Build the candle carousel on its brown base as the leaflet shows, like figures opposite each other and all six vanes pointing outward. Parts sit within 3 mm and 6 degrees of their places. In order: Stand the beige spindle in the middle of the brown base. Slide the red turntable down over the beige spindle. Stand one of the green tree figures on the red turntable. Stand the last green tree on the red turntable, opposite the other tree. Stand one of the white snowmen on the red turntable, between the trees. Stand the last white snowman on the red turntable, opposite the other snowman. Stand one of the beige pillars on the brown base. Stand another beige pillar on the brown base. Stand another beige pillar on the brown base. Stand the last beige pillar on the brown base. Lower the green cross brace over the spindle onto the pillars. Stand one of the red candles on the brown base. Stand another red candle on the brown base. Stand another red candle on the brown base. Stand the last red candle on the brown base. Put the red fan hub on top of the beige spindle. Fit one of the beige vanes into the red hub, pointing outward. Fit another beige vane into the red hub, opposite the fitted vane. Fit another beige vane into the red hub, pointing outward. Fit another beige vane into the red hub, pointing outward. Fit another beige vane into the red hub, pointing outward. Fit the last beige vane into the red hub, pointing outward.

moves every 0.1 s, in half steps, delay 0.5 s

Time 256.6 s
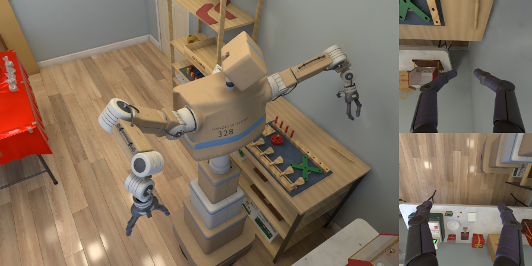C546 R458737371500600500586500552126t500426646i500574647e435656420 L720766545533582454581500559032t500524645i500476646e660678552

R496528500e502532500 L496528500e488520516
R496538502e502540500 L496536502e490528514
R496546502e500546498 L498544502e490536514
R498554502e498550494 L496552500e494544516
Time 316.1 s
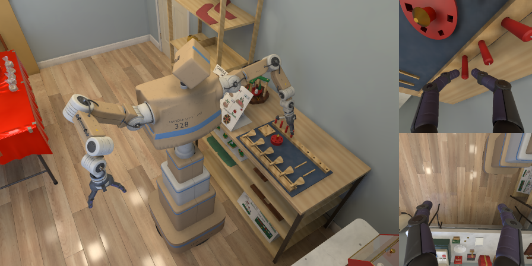C546 R406767413500600500586500551126t500426646i500574647e384686463 L658833581536593491524500597021t500519646i500481646e605725612

Lt500488494i500519491
Lt500484492i500524488
hold
Lt500484493
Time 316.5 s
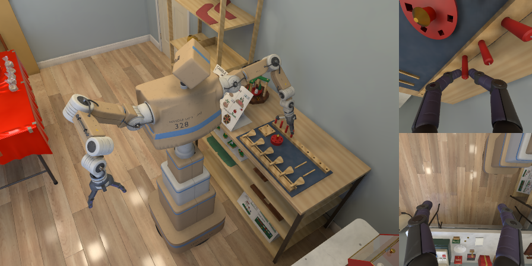C546 R406767413500600500586500551126t500426646i500574647e384686463 L658833581536593491524500597011t500513647i500486647e605725612

hold
Lt500485493
hold
hold
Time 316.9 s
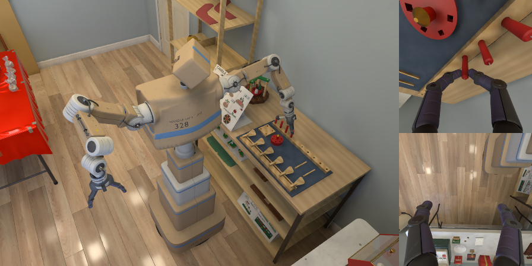C546 R406767413500600500586500551126t500426646i500574647e384686463 L658833581536593491524500597008t500512646i500487646e605725612

L498494502
L498492502
L498486500
L498482500
L498478500
L498474502
L498472502
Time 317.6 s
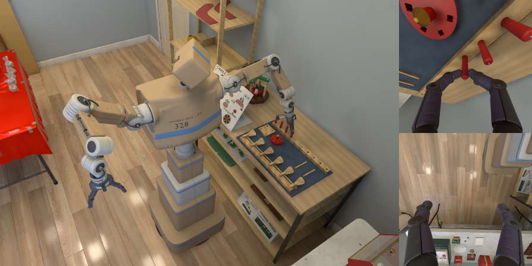C546 R406767413500600500586500551126t500426646i500574647e384686463 L658833581536593491524500597008t500512646i500487646e605725612

L498472502
L498472502
L498468502
L496454508500496500500
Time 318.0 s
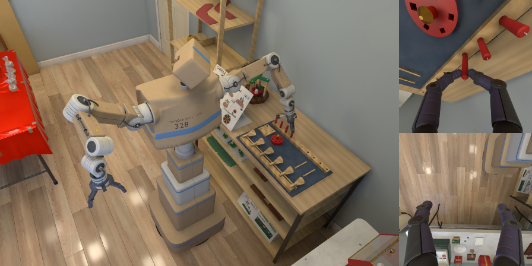C546 R406767413500600500586500551126t500426646i500574647e384686463 L658830581536593491524500597008t500512646i500487646e604723613

L490440518500490500500
L483426534500478500500
L473430553500468500500
L466448575500456500500
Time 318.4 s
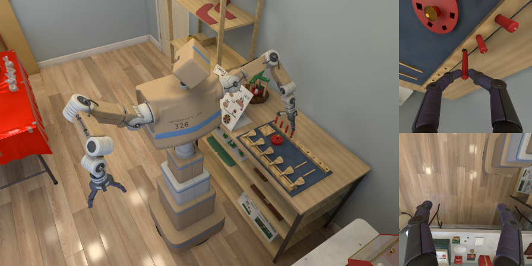C546 R406767413500600500586500551126t500426646i500574647e384686463 L658824581536593491524500597008t500512646i500487646e603720614

L460474591500446500500
L454496603500436500500
L450510609500434500500e470492523
L448514615500430500500
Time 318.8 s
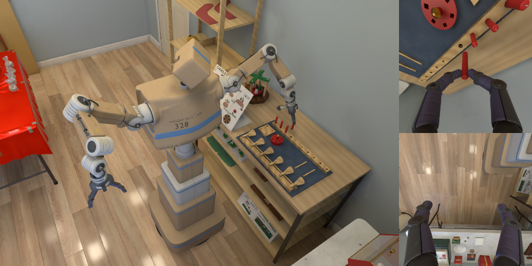C546 R406767413500600500586500551126t500426646i500574647e384686463 L656812586537593495513500599008t500512646i500487646e598713617

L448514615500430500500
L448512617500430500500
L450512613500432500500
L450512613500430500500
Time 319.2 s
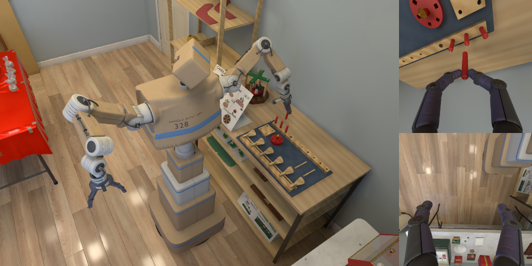C546 R406768413500600500586500551126t500426646i500574647e384686463 L647808605537593510474500597008t500512646i500487646e590705621

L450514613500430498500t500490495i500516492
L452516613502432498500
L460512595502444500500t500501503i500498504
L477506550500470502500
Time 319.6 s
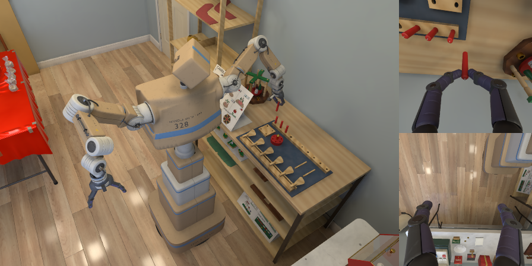C546 R406767413500600500586500551126t500426646i500574647e384686462 L637811629528593525432501573006t500511645i500488646e585704625

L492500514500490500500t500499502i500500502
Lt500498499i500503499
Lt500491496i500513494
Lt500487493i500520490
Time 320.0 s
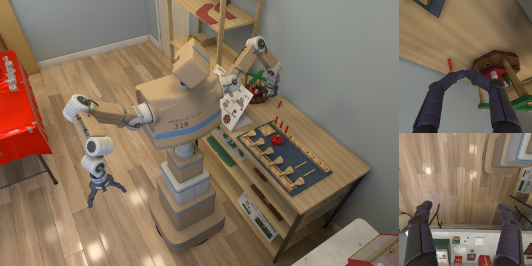C546 R406767413500600500586500551126t500426646i500574647e384686462 L627815652514592536405502532000t500506643i500495643e583706628

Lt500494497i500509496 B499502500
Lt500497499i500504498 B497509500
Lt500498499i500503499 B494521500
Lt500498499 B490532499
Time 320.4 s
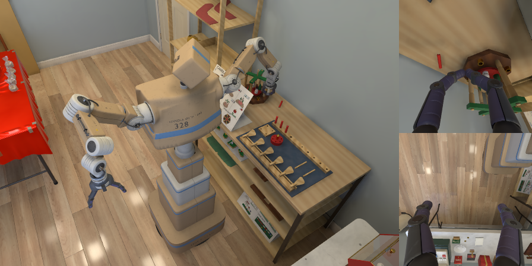C546 R406767413500600500586500551126t500426646i500574647e384686462 L625816656510592537403501524000t500507646i500493647e583708629

B488539499
Li500504498 B488538500
L498498502 B491531500
B494519500
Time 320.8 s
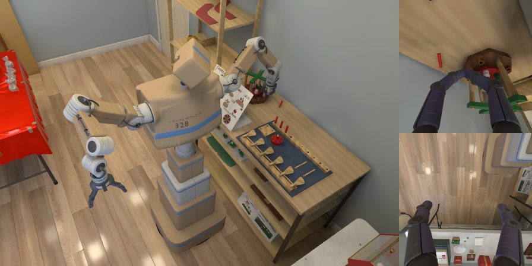C546 R407768415500600501586499551126t500426646i500574647e385686464 L626815657511592537403501524000t500506646i500494646e584708630

hold
hold
Lt500498499
hold
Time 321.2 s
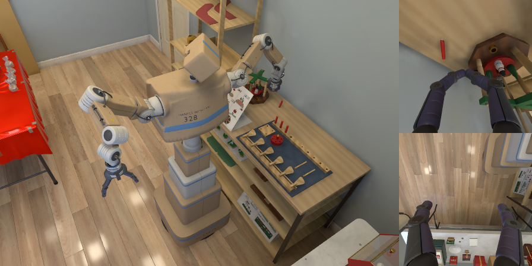C546 R419767428500600500586500551126t500426646i500574647e394686475 L638816670510593537403501525000t500507646i500493646e594708640

hold
hold
hold
hold
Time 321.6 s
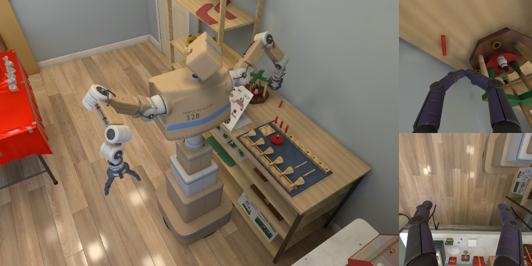C546 R419768429500600501586499551126t500426646i500574647e398687478 L639815671511592537403502525000t500507646i500493646e597707644

L504506494504502500500i500503499
L514520488508506498500t500502499i500498499
L526540477512510496500t500510500i500490500
L535558467518516496500t500515501i500485501
